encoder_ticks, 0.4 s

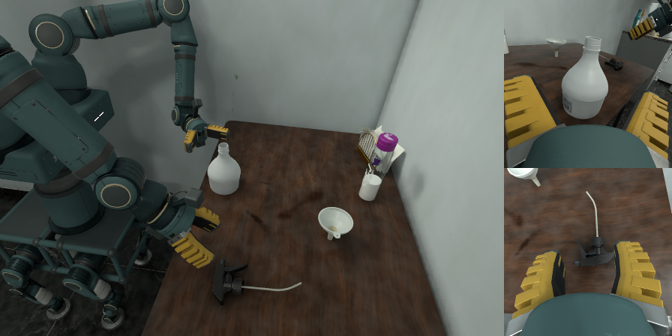R joints 19 39 -4 102 133 10 16, 658 -350 152, 70 7 -71, 8 -100 -2, 56. L joints 22 66 10 115 115 69 -18, 561 38 103, 65 -76 3, -76 -65 0, 87. Torso joints 116. Camera 774 -708 642, -8 77 -64, 99 14 4
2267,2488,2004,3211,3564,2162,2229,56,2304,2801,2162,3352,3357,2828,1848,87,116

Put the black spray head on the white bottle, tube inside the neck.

2267,2634,2022,3025,3572,2047,2262,54,2303,2811,2164,3352,3370,2833,1831,87,116
